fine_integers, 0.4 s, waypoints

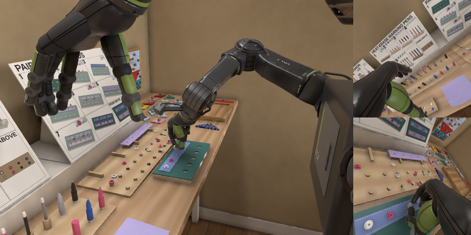R 478 -181 42, 0 1 -100, 68 -73 -1, 2, tips 18 34 107, 18 57 108, 7 44 66, -10 41 59, -21 41 53. L 424 285 327, 0 0 -100, -100 0 0, 96, tips 15 12 123, 21 -106 124, 4 -106 125, -13 -107 122, -28 -104 102. Base. Camera 214 566 435, 31 -89 -34, -94 -33 0
47811,-18131,4158,-29173,-11477,-11,171,1778,3412,10685,1839,5740,10788,672,4428,6593,-992,4137,5894,-2147,4114,5339,42398,28511,32658,22198,-22196,-14,9600,1503,1197,12309,2111,-10565,12424,401,-10619,12530,-1255,-10691,12154,-2815,-10437,10222,0,0,0

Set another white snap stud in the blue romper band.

47813,-18148,3870,-29105,-11459,-486,0,1834,3783,10532,1889,5442,10638,672,4430,6586,-996,4150,5967,-2135,4118,5332,42388,28547,32654,22195,-22193,-2,9600,1500,1196,12309,2112,-10565,12424,401,-10619,12530,-1257,-10691,12154,-2816,-10436,10223,-5,-9,3
